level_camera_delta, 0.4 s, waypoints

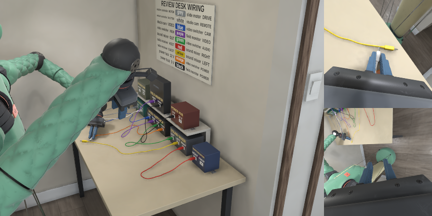R -129 344 811, -15 85 50, 51 50 -70, 30. L -434 872 1642, -17 71 -68, -97 0 25, 12. Base. Camera 890, -1 39 92, 100 1 0

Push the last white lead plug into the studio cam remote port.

R500500500 L505470508500500500490 B500500500
